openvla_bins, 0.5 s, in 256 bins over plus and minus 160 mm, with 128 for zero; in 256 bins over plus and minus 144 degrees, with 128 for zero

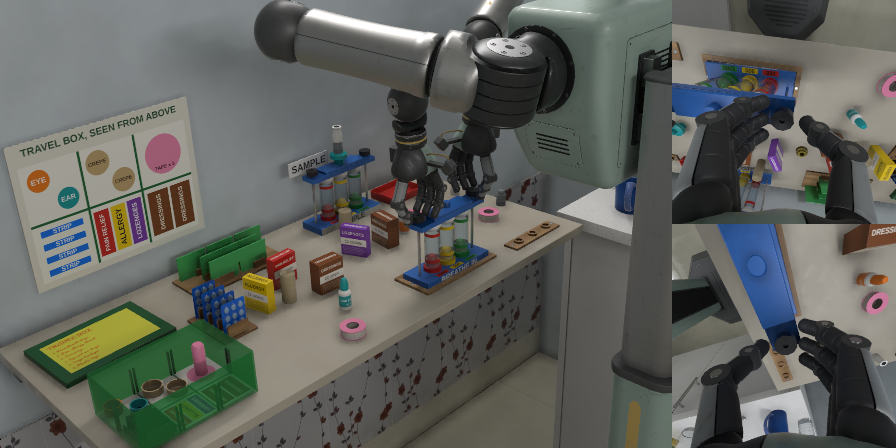R 286 -78 1757, 2 88 48, -51 -40 76, 33, tips 0 -26 145, 23 25 147, 0 25 146, -23 25 147. L 160 -22 1658, 12 88 47, -71 40 -58, 35, tips 0 27 145, 23 -25 146, 0 -25 147, -23 -25 147. Base. Camera 1759, -6 -90 -42

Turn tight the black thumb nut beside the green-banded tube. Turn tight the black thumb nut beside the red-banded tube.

128 129 128 128 130 129 50 128 134 128 128 122 128 128 128 128 128 122 128 128 128 127 128 129 129 44 128 123 128 128 132 128 128 135 128 128 134 128 128 128 128
